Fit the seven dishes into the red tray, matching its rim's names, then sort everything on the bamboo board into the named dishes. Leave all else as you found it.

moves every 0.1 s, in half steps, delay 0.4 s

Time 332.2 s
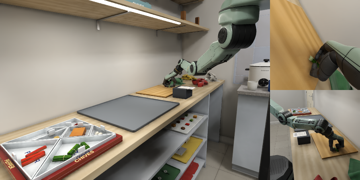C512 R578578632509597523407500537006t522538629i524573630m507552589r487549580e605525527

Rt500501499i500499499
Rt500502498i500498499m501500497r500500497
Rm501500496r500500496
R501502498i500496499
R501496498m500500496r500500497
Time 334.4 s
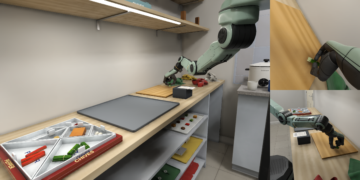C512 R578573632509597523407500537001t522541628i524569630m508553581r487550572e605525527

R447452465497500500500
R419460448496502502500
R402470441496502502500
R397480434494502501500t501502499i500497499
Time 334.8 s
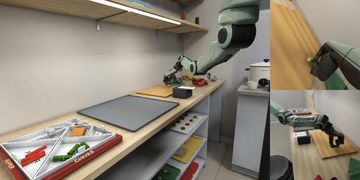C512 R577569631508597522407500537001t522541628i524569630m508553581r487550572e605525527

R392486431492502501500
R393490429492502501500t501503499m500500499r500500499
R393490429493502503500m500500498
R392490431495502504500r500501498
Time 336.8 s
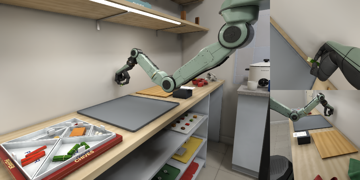C512 R469553552501600503410500544000t523541629i525568631m508553580r487551570e550543493

R428502398495500504500
R430502394495500504500
R436502393495500504500
R440506391495500504500
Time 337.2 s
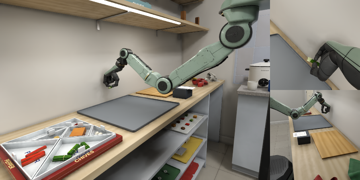C512 R450553530499600499410500544000t523541629i525568631m508553580r487551570e540543482

R442506388495500504500
R445506387493500503500
R449506385495500504500
R452508385495500504500
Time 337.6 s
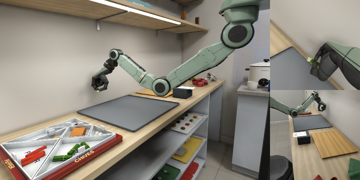C512 R435554507497600495411500545000t523541629i525568631m508553580r487551570e533542471

R456510383495500504500
R457510381495500504500
R458510382495500504500
R457508384495500504500
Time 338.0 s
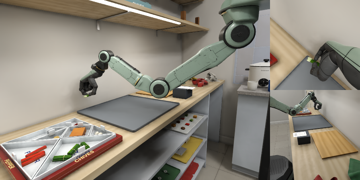C512 R423556481495599491411500545000t523541629i525568631m508553580r487551570e528542458

R458508382493500503500
R458510382493500503500
R458510382495498504500
R458510382495498504500
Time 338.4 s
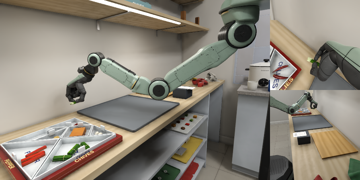C512 R413558455493599487411500545000t523541629i525568631m508553580r487551570e524540445

R458508382494500505500
R458510382
R464514399497500505500
R470520418495500504500
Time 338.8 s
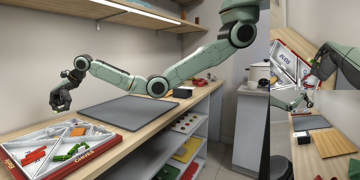C512 R404560428492598483410500544000t523541629i525568631m508553580r487551570e519534433

R482534453
R493546483
R498546499
R500532503t500502500i500497498
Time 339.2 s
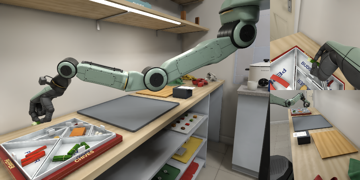C512 R395563404490597479410500544000t523541629i525568631m508553580r487551570e515523420

R500518503
Ri500498498m500500501r500499501
Rt500502499m500500502r500499502
hold
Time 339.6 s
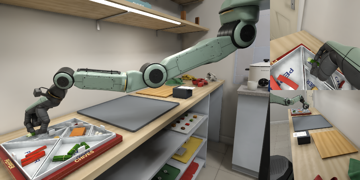C512 R393572399489597478410500544000t523541629i525568631m508553580r487551570e513519417

hold
hold
Rt500501499i500499499
R500498500t500501500i500499500
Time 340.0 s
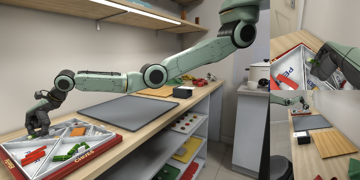C512 R394574399489597478410500545001t523541629i524568630m508553581r487550572e514520417

R500496500t500499500i500501500
R500492500
R500476500t500498500i500502500
R502458501t500498500
R502452501t500495500i499506500m500500502r500499502
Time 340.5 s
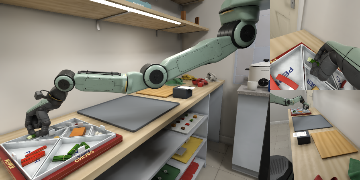C512 R393574399489597478410500545001t523541629i524569630m508553581r487550572e514520417

R502458501t500494500i499507500m500499505r500499505
R500474500t500496500i499506500m500500506r500499506
Rm499500505
Rr500500503
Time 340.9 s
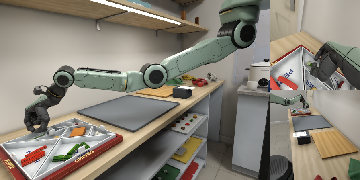C512 R393568399489597478411500545003t523539629i524571631m508553581r487550572e514520417

Rm500500502
hold
Rm500500501
R502488501t500497500i500503500
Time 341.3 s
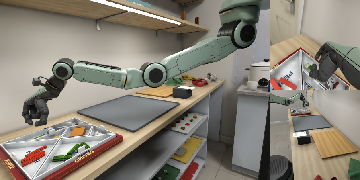C512 R394563399489597478411500545012t523534629i523578631m508552587r487548578e513519417

R503468502501498498500t500493501i499507500
R515446506508494496500t500490501i499510499
R534430511516486492500t499489503i498511503
R554430516522478486500t495490508i497511508
R569440524529470484500t496490513i497510513
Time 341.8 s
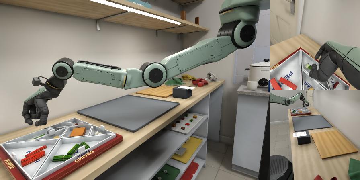C512 R394562399489597478410500545013t523534629i523578631m508552589r487548580e513519417

R579452527537466482500t498492514i499507515
R585458528540464482500t503493511i500504510
R586462527540464484500i500504505
R586464527540464489500t502498502
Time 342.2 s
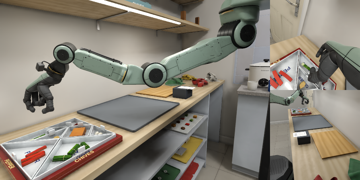C512 R401548402496599488407500536032t521521633i521592634m508552589r487549580e513519417

R574470523534468490500t500499501
R558476519529476491500t499498500
R535486513519486494500t498498500
R514496505
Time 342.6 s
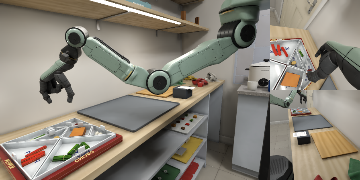C512 R419538410505598517401503510047t521511648i520601649m508552589r487549580e517527416

hold
hold
hold
R501498498
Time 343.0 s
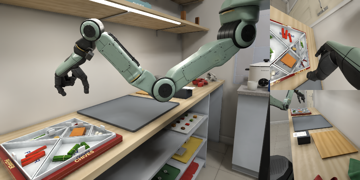C512 R432532415503593537400507493049t520509649i519603650m508552589r487549580e521534414

hold
hold
hold
hold
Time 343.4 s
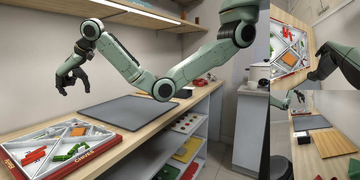C512 R432532415505592538401508493049t520509649i519603650m508552589r487549580e521533414

hold
hold
hold
hold
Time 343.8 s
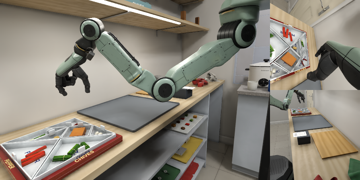C512 R432532415505592538401508493049t520509649i519603650m508552589r487549580e521533414

hold
hold
hold
hold
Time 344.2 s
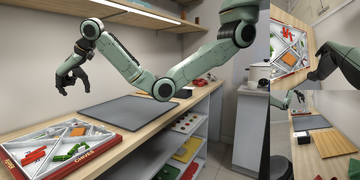C512 R432532415505592538401508493049t520509649i519603650m508552589r487549580e521533414

done
